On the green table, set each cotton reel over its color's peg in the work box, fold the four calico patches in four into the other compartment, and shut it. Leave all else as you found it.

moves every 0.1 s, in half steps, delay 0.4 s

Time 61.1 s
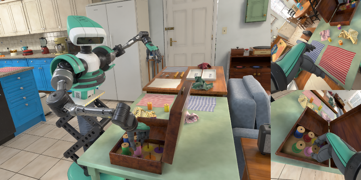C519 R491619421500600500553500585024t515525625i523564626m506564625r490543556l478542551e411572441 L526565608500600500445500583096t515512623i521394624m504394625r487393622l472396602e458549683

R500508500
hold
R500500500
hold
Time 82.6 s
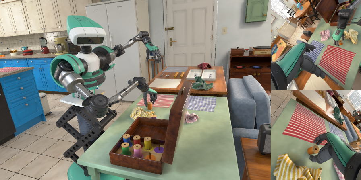C519 R513630556500600500566500575046t515516625i524577625m507577626r490540566l479539559e444592473 L526565608500600500445500583096t515512623i521394624m504394625r487393622l472396602e458549683

Rt500506500i500495500m500494500
Rt500506500i500495500m500494500
Rt500501499i500495500m500499499
Ri500495500
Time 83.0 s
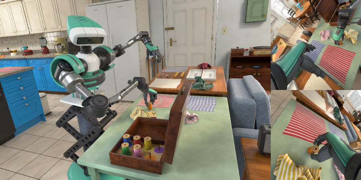C519 R512630555500600500566500575033t515522625i524571625m507569626r490540566l479539559e444592473 L526565608500600500445500583096t515512623i521394624m504394625r487393622l472396602e458549683

Rt500507499i499499500m500496499
Rt501513498i499498499m500494499r500501499l500501499
Rt501515497i499497498m499493498r500500497l500500497
Ri499495499l501500497
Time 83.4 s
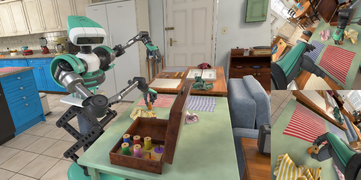C519 R512630555500600500566500575027t515524625i524566626m507567626r490540566l479539559e444592473 L526565608500600500445500583096t515512623i521394624m504394625r487393622l472396602e458549683

Ri499495499m500492497r500500497l501500497
Rr500500497
R500496500r500500497l500500498
R500476500
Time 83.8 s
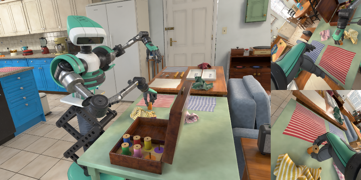C519 R512630555500600500566500575025t515526625i524566625m506566626r490540564l479539557e444592473 L526565608500600500445500583096t515512623i521394624m504394625r487393622l472396602e458549683

R500452500r500500497l500500498
R500424500
R499408496
R497408476r499501498l500501499
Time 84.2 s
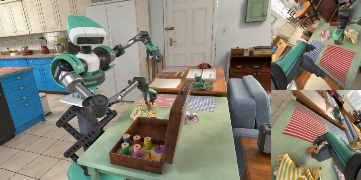C519 R512629555500600500566500575025t515526625i524566626m507566626r491540560l479539554e444592473 L526565608500600500445500583096t515512623i521394624m504394625r487393622l472396602e458549683

R496422452
R494450424
R492478406t500515496i499493498m499491497r500502499l500501499
R491494398500502500500t500516496
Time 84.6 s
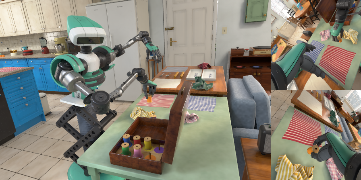C519 R513613555500600500566499575025t515526625i524566626m507566626r491540558l479539553e447587472 L526565608500600500445500583096t515512623i521394624m504394625r487393622l472396602e458549683

R491498398t501517496m499490497l500501499e446488446
R491500400t501514496m500491497r500501499
R493498399t501512497i500495498m500492497
R493498399500500502500
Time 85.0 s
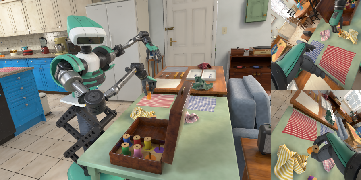C519 R511604538501600500566499575025t515526625i524566625m506566626r490542556l478541551e443583463 L526565608500600500445500583096t515512623i521394624m504394625r487393622l472396602e458549683

R493500397i499496499m500493497
R491500398t500513497
R491498400
R491498400
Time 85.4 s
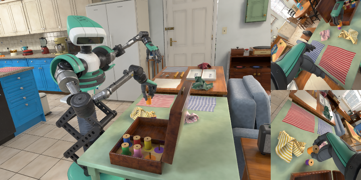C519 R510604517501600500567499574025t515525625i524565625m506566626r490543556l478542551e431581453 L526565608500600500445500583096t515512623i521394624m504394625r487393622l472396602e458548683

R493498399500502500500
R493500399
R491500400
R491498400e477482487
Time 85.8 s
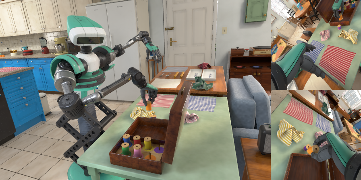C519 R508604495501600501567499574025t515526625i523566625m506566626r490543556l478542551e421579446 L526565608500600500445500583096t515512623i521394624m504394625r487393622l472396602e458548683

R491498400e483480489
R493498399
R493498399
R491500400500502502500
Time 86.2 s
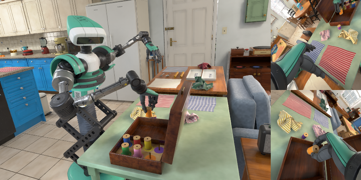C519 R507604474501600501568499574025t515526625i523566625m506566626r490543556l478542551e413576443 L526565608500600500445500583096t515512623i521394624m504394625r487393622l472396602e458548683

R491498400
R491498400
R491498402
R493498401t501515496i500494498m500492497
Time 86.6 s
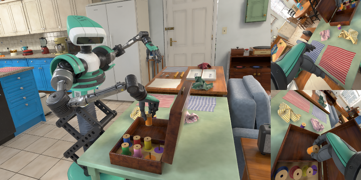C519 R505604453501600501568499574025t515526625i523566625m506566626r490543556l478542551e411573441 L526565608500600500445500583096t515512623i521394624m504394625r487393622l472396602e458548683

R494500403t501516496i500493498m500491497
R494516422t501517496i499493498
R494534444
R497542468
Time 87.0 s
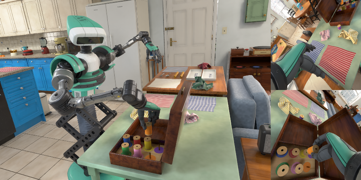C519 R504603431500600501568499573025t515526625i523566625m506566626r490543556l478542551e414571441 L526565608500600500445500583096t515512623i521394624m504394625r487393622l472396602e458548683

R499538488
R500524500t500512497i499495499m499493497
hold
hold
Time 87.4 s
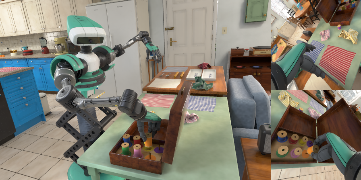C519 R503608416500600501568499573025t515526625i524565625m507566626r490543556l478542551e422568443 L526565608500600500445500583096t515512623i521394624m504394625r487393622l472396602e458548683

Rm500493498
hold
hold
hold
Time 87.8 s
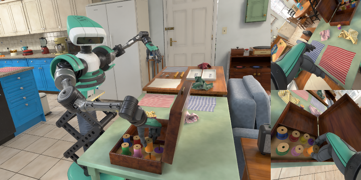C519 R503612416500600500568500573025t515526625i524566625m506566626r490543556l478542551e423570444 L526565608500600500445500583096t515512623i521394624m504394625r487393622l472396602e458548683

R502500500
R504504499
R504508499
R502510500
R500510500
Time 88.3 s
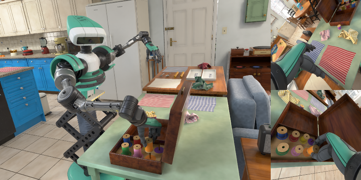C519 R503612416500600500568500573025t514526625i524566625m506566626r490543556l478542551e423570444 L526565608500600500445500583096t515512623i521394624m504394625r487393622l472396602e458548683

R500510500
R500510500
R500510500
R500510500
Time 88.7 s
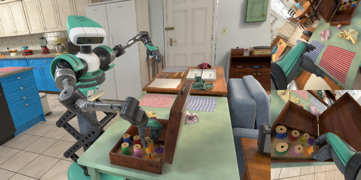C519 R503614415500600500569500573025t514526625i524566625m506566626r490543556l478542551e424570445 L526565608500600500445500583096t515512623i521394624m504394625r487393622l472396602e458548683

R500510500
R500512500
R500512500
R500512500
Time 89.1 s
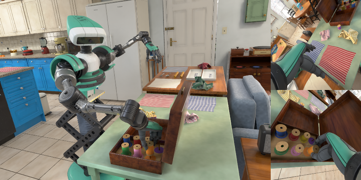C519 R503616415500600500568500573025t514526625i524566625m506566626r490543556l478542551e424571445 L526565608500600500445500583096t515512623i521394624m504394625r487393622l472396602e458548683

R500510500
R500510500t502512498
R500510500
R498510500
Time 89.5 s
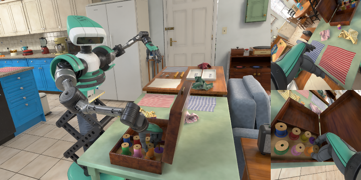C519 R503619415500600500569500573025t514526625i524566625m506566626r490543556l478542551e424571445 L526565608500600500445500583096t515512623i521394624m504394625r487393622l472396602e458548683

R498510500
R500508500
hold
R500502500t500513497
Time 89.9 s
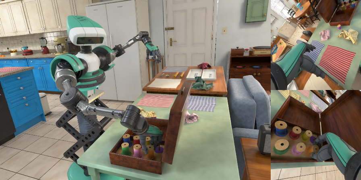C519 R503621415500600500568500573025t515525625i524566625m506566626r490543556l478542551e425572446 L526565608500600500445500583096t515512623i521394624m504394625r487393622l472396602e458548683

Rt500515496i499494498m500492497
Rt499513497m500493498
Rt500507498i500497499m500496499
Rt501500500i500500501m499500500
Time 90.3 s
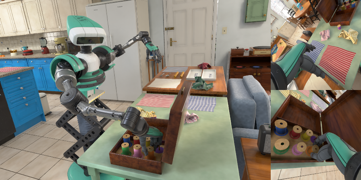C519 R503622415500600500569500573025t516525625i524566625m506566626r490543556l478542551e425573446 L526565608500600500445500583096t515512623i521394624m504394625r487393622l472396602e458548683

Rt500499500i500501500m500501500
Rt500499500i500502500m500502500
Rt500498500i500502500m500502500
Rt500497500i500503500m500503500
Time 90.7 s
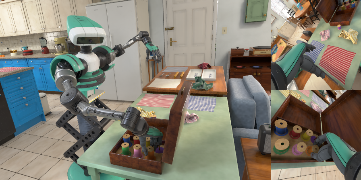C519 R503622415500600500569500573025t516525625i524566625m506566626r490543556l478542551e425573446 L526565608500600500445500583096t515512623i521394624m504394625r487393622l472396602e458548683

Rt500493500i500508500m500508500r500499504l500499503
Rm500508500
Rt499497499m500505499r500498506l501498506
Rr500499504l500499503
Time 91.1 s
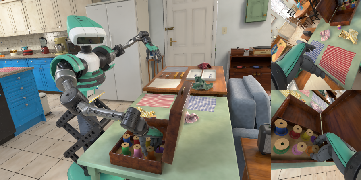C519 R503623415500600500569500573030t516523625i524568625m506568626r490543556l478542551e425573446 L526565608500600500445500583096t515512623i521394624m504394625r487393622l472396602e458548683

Rr500500504l500500503
Rr500500503l500500502
hold
Rr500500502l501500501
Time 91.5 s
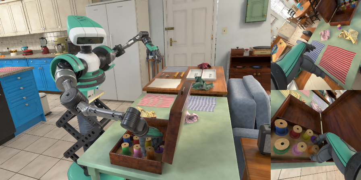C519 R503623415500600500569500573044t516517625i524575625m506576626r490541560l478540555e425573446 L526565608500600500445500583096t515512623i521394624m504394625r487393622l472396602e458548683

Rl501500501
Rr500500501
Rl500499501
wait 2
R500478500t500498500i500502500m500502500
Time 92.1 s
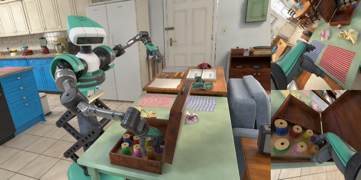C519 R503623415500600500568500573044t515517624i524576625m506576625r490541566l479539559e425573446 L526565608500600500445500583096t515512623i521394624m504394625r487393622l472396602e458548683

R500452502500502500500e487482488
R500428510i500502500
R501422524500504500500
R507440552500510500500
R510472578500516500500
R512494596500518500500
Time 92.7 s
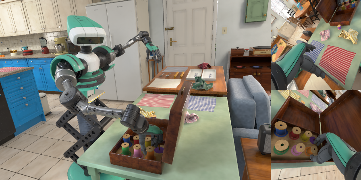C519 R504618415500600500569500573046t515516624i524577625m506578625r490541566l479539559e424571445 L526565608500600500445500583096t515512623i521394624m504394625r487393622l472396602e458548683

R513500599500518500500
R515500599502518500500
R514500597502518500500e477502497
R514502597502518500500
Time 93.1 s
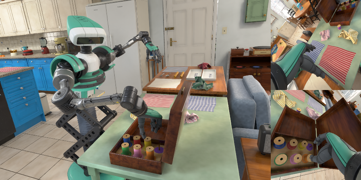C519 R505606426500600500574500568047t515516624i524578625m506578625r490541566l479539559e416571442 L526565608500600500445500583096t515512623i521394624m504394625r487393622l472396602e458549682

R514502597500518498500
R514502597500520498500
R514500597500520500500
R512500598502518500500
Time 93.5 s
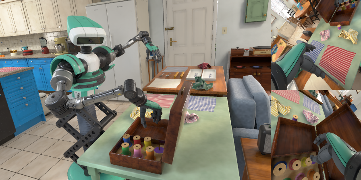C519 R508607446500600500582500558047t515516624i524578625m506578625r490541566l479539559e409573441 L526565608500600500445500583096t515512623i521394624m504394625r487393622l472396602e458549682

R514500597502518500500
R512502598500518500500
R515500599500518500500
R514504597500518500500
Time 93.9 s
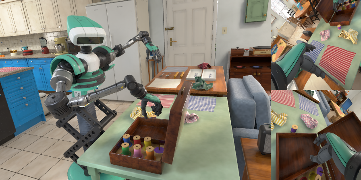C519 R510607467500600499589500546047t515516624i524578625m506578625r490541566l479539559e409575441 L526565608500600500445500583096t515512623i521394624m504394625r487393622l472396602e458548682

R514512593500518500500
R509540574500514498500e532524524
R507566552502510498500e514528519
R503580526
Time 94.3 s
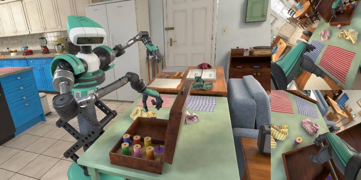C519 R513607488500600500594500534047t515516624i524578625m506578625r490541566l479539559e416578445 L526565608500600500445500583096t515512623i521394624m504394625r487393622l472396602e458548682

R502578508500502500500
R500564500
R498546500
R498524500
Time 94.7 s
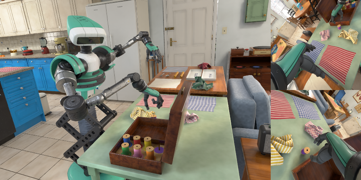C519 R515615504500600500597500524047t515516624i524578625m506578625r490541566l479539559e423584450 L526565608500600500445500583096t515512623i521394624m504394625r487393622l472396602e458549682

hold
hold
hold
hold
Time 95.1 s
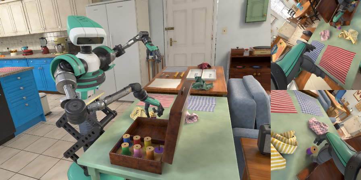C519 R515629505500600500597500523047t515516624i524578625m506578625r490541566l479539559e422589452 L526565608500600500445500583096t515512623i521394624m504394625r487393622l472396602e458549682

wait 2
Rt500505500i500495500m500495500
R500500498
Rt500505500i500495500m500495500
Rt500504500i500495500m500495500
Rt500503500i500495500m500495500
Rt500503500i500495500m500495500
Rt500503500i500495500m500495500
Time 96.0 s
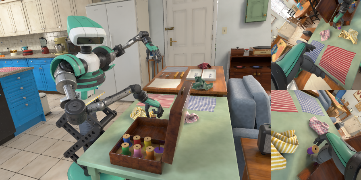C519 R515630505500600500597500523040t515519624i524574625m506574625r490541566l479539559e421589452 L526565608500600500445500583096t515512623i521394624m504394625r487393622l472396602e458549682

Rt500504500i500495500m500495500
Rt500499500i500495500m500495500
Rt500503499i499499499m500499499
Rt501510498i499497499m500498499r500500498l500501498
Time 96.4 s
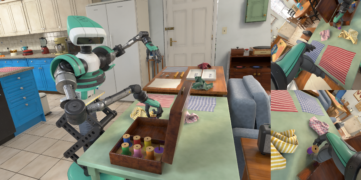C519 R515630505500600500597500523030t515523624i524568625m506568625r490541566l479539559e421589452 L526565608500600500445500583096t515512623i521394624m504394625r487393622l472396602e458549682

Rt501516497i499496499m500496498r500500497l501500497
Rt501515497i499494499l501501497
Ri499492498m500493498r500500497l501501497
Rm500492497r500500497
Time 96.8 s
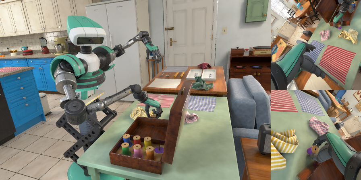C519 R515630505500600500597500523027t515522624i524564626m506564625r490541566l479539559e421589452 L526565608500600500445500583096t515512623i521394624m504394625r487393622l472396602e458549682

Rl500500498
Rt500514497r500500497l500500498
hold
Rr500501497l500501498
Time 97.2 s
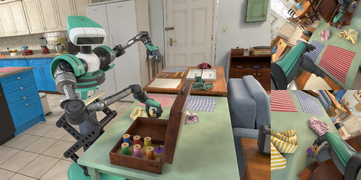C519 R515630505500600500597500523025t516526624i524565626m506565625r490541563l479540556e421589452 L526565608500600500445500583096t515512623i521394624m504394625r487393622l472396602e458549682

hold
hold
Rt501514496r499501499l500501499
hold
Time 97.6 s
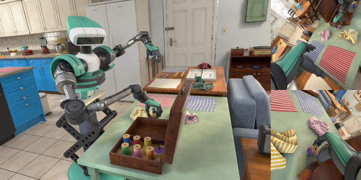C519 R515630505500600500597500523025t515525624i524565625m506565625r491541559l479540553e421589452 L526565608500600500445500583096t515512623i521394624m504394625r487393622l472396602e458549682

hold
R500476500r500501499
R500452500
R500426498
R499412494
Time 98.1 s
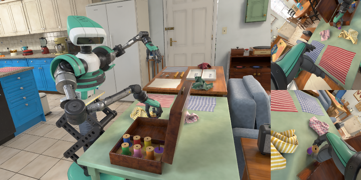C519 R515630505500600500597500523025t515525624i524565625m506565625r490542557l478542551e421589452 L526565608500600500445500583096t515512623i521394624m504394625r487393622l472396602e458549682

R499412474500494500500
R497428449500488502500
R498456423500482502500
R499480408502480500500e464470473
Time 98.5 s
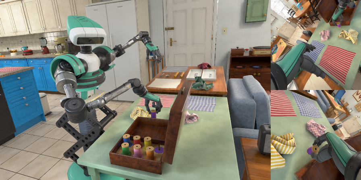C519 R515619504501600500597499523025t515525624i524565625m506565625r490543556l478542551e423586451 L526565608500600500445500583096t515512623i521394624m504394625r487393622l472396602e458549682

R497494400502478500500
R497498400500478500500
R498500402500478500500
R498498402500478500500
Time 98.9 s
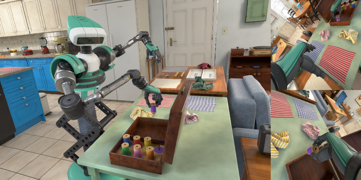C519 R515606492500600500595500533025t515525624i524565625m506565625r490543556l478542551e421580447 L526565608500600500445500583096t515512623i521394624m504394625r487393622l472396602e458549682

R497498400500478500500
R498498402500478500500
R498498402498478500500
R498498402498478500500
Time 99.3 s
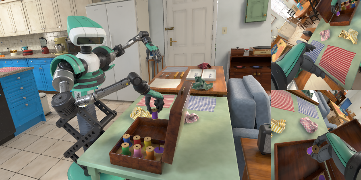C519 R515606471501600501588499547025t515525624i524565625m506565625r490543556l478542551e415576443 L526565608500600500445500583096t515512623i521394624m504394625r487393622l472396602e458549682

R498496402500478500500
R499500406500478500500
R499512418498482500500t502514497
R499524437498486500500
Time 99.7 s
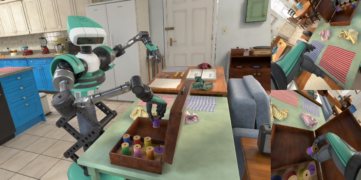C519 R515605450500600500580499560025t515525624i524565625m506565625r490543556l478542551e416574443 L526565608500600500445500583096t515512623i521394624m504394625r487393622l472396602e458549682

R498534464498492500500
R499534488
R500524500
R498508500
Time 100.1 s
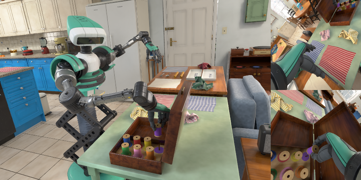C519 R514607432501600501571499571025t515525624i524565625m506565625r490543556l478542551e424571445 L526565608500600500445500583096t515512623i521394624m504394625r487393622l472396602e458549682

hold
hold
hold
hold
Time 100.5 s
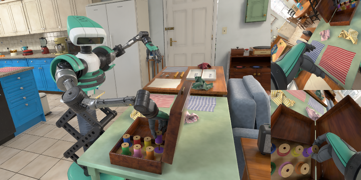C519 R514613429500600500569500572025t516525624i524565625m506565625r490543556l478542551e427572447 L526565608500600500445500583096t515512623i521394624m504394625r487393622l472396602e458549682

hold
R500500500
R502504500
R504506499
R502506500
R500508500
R498510500
R500510500
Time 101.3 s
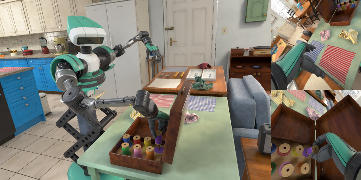C519 R514613429500600500569500572025t516525624i524565625m506565625r490543556l478542551e427572447 L526565608500600500445500583096t515512623i521394624m504394625r487393622l472396602e458549682

R500510500
R500512500
R500512500
R500512500
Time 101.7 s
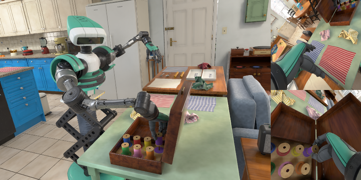C519 R515615429500600500569500572025t516525624i524565625m506565625r490543556l478542551e428572447 L526565608500600500445500583096t515512623i521394624m504394625r487393622l472396602e458549682

R500510500
R498510500
R500510500
R500510500
